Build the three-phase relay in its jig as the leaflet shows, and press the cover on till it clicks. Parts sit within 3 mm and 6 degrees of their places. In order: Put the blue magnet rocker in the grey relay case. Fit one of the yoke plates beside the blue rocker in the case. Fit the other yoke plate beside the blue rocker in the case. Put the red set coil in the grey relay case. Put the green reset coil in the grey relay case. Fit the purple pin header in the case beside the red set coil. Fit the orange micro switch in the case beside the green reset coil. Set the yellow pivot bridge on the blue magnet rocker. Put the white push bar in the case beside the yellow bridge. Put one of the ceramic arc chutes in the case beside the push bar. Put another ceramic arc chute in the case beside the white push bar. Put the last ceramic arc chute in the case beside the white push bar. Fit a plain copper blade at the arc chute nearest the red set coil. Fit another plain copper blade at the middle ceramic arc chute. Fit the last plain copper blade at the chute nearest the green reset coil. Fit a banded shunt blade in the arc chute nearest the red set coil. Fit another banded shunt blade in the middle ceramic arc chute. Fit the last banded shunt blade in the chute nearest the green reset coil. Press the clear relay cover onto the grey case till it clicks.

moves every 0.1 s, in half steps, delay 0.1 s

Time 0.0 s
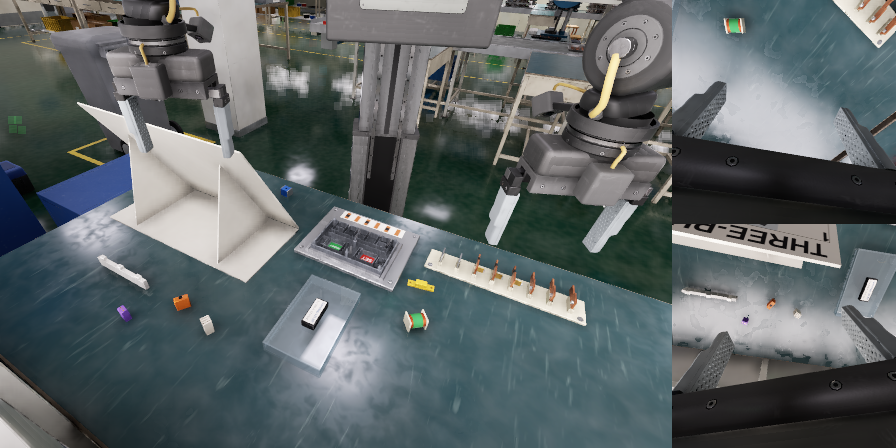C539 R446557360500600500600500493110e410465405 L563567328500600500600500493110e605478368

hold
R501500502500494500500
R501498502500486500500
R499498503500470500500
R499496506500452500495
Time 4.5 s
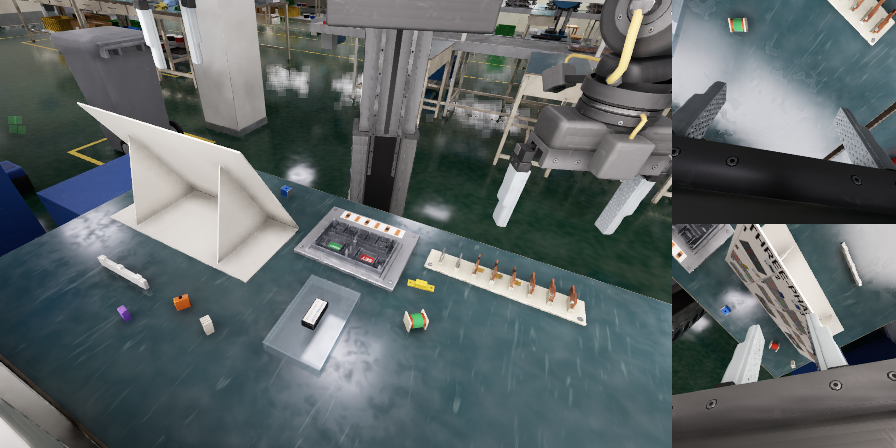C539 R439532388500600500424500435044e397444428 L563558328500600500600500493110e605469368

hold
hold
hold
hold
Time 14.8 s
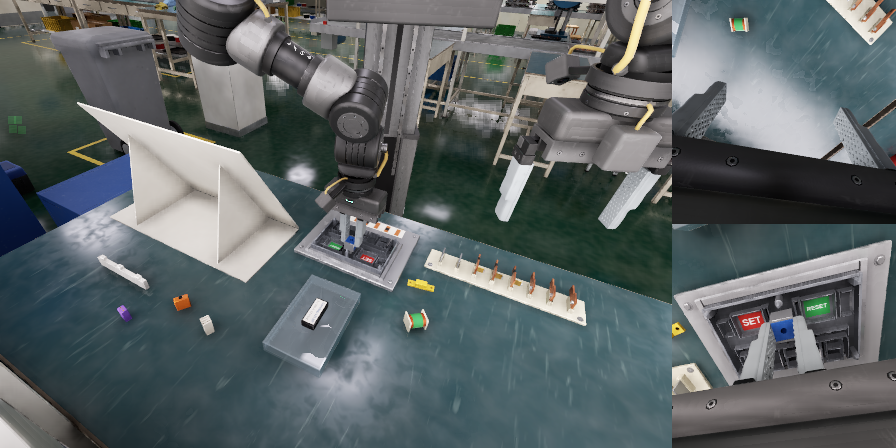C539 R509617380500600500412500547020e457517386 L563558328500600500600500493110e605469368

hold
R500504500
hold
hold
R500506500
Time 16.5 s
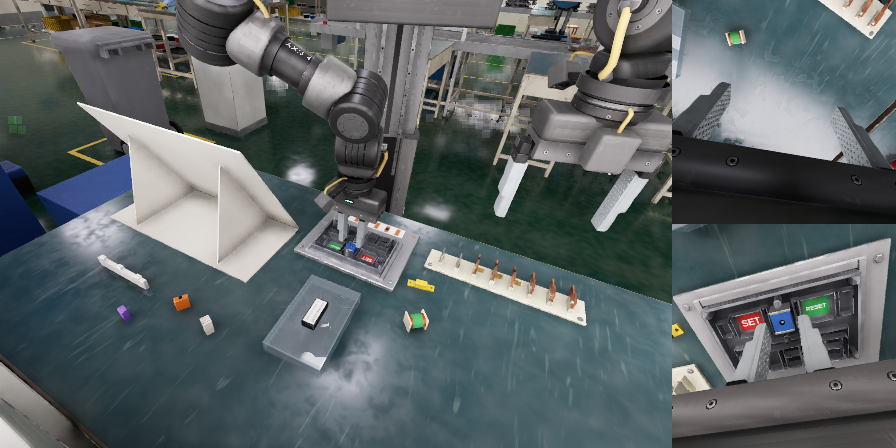C539 R509614381500600500413500549029e456517386 L564561332500600500597500475096e608469368

R468476583500522500500 L514540566500576500493
R453492601502528499500 L512540567500578500500
R440498600500532500504 L512542570500580500493e521506502
R428500589501530502500 L512542567502578499500e518502502
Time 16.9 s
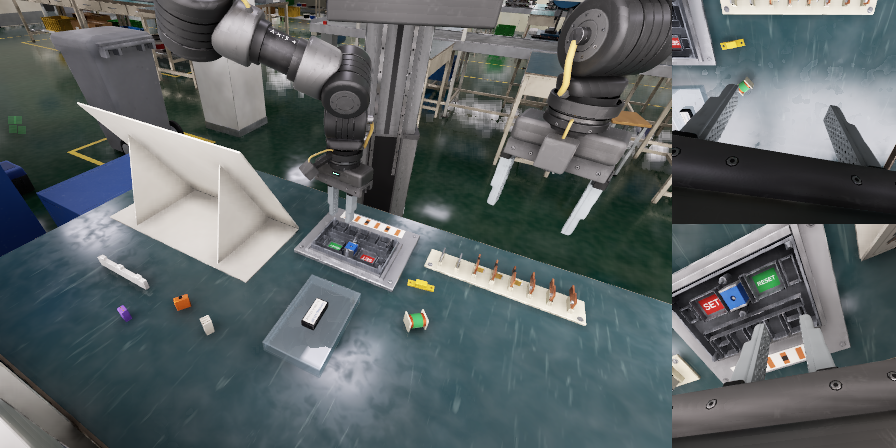C539 R502610396501600500422501563036e448516387 L567569345500600500571500430082e615470368

R419502583501528502500 L513542569502578499493
R415500574502524499500 L514542566500578500500
R411500571502522499503 L513542569500580500492
R409500568500520500500 L512542567500578500500
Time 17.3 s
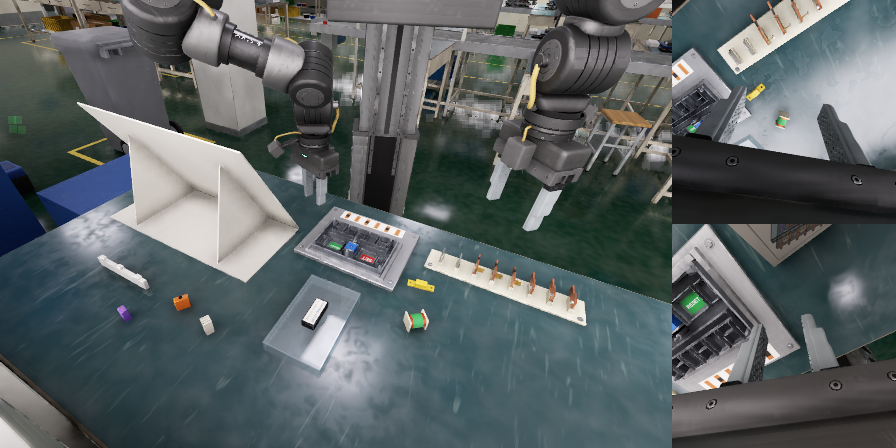C539 R486610413500600500435500576039e433519395 L569578358500600500524500403067e618472369

R406500565501518502500e405494566 L512542567502578499493e514538500
R403500564501520502500e398488578 L514542566502580499500e513540501
R406500560500522500504e394482593 L514542566500578500493e511542502
R404502562500524500500 L514542566500578500500e507540503
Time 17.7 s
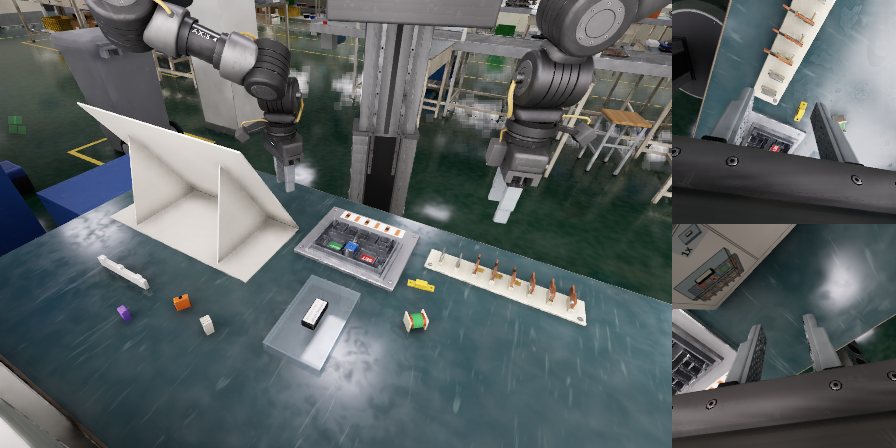C539 R467610425500600500446500584043e414518408 L572586372501600500470500405053e620478369

R404500562500522500500 L512540567500578500493e505548504
R404500562500524500500 L512542570502580499500e504548502
R404500562500524500503 L513544569502580499493e510564508
R404500562500524500500 L514542566501580502500e510560510
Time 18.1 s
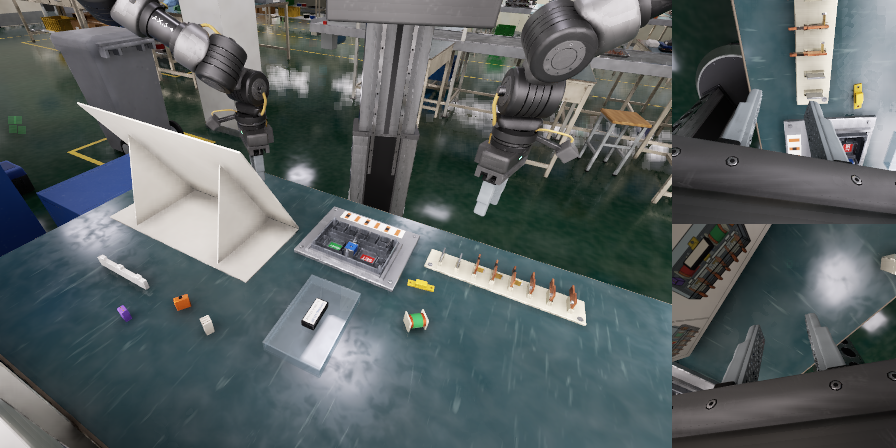C539 R448610438500600500461500592046e393513432 L574594385501600500425500434039e621487369

R406500560500524500500 L515542567501578502492e507558510
R412498556500522500500 L514542566500578500500e505566514
R420498550500520500500 L514542566500578500494e504568517
R440498537499514498500 L512540562500574500500e504562517
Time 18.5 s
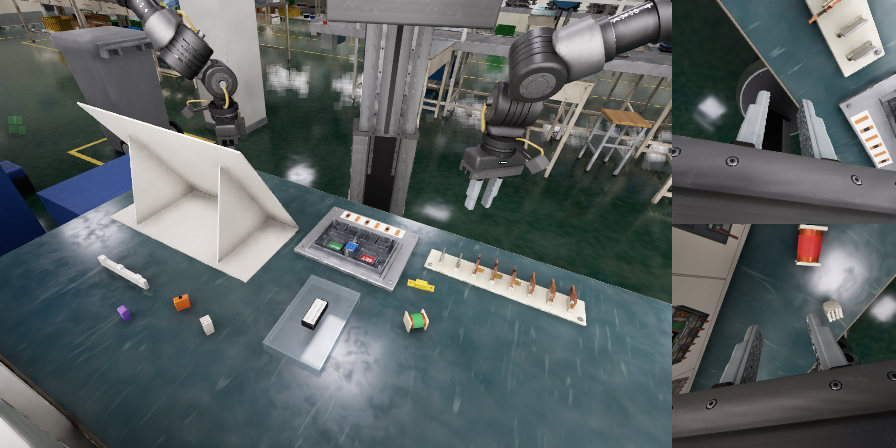C539 R430610449500600500476500597046e381501458 L577603398500600500402500483024e622500371

R463500523500508500500 L512536555500566500500e508562522
R484500509500504500500 L508526540500550500500e508550519
L505516525500532500500
R500500500 L502508510
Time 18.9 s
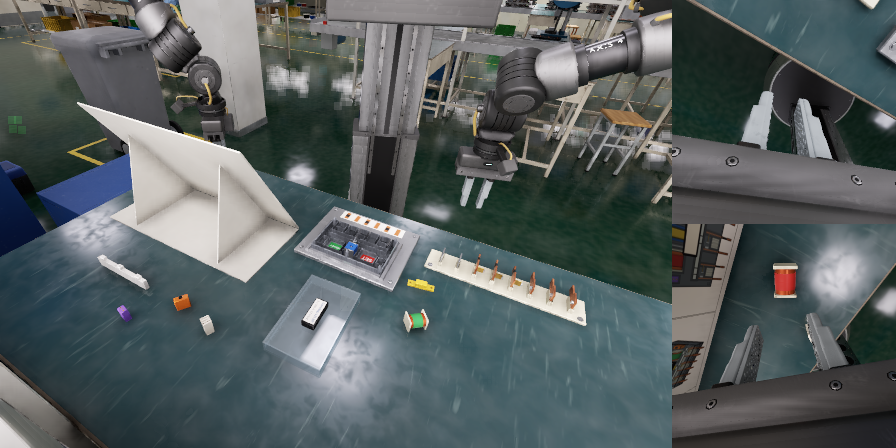C539 R423610454500600500481500598046e379494468 L579609408500600500403500523024e624512375

L499502503500504500500
L500500500
hold
hold
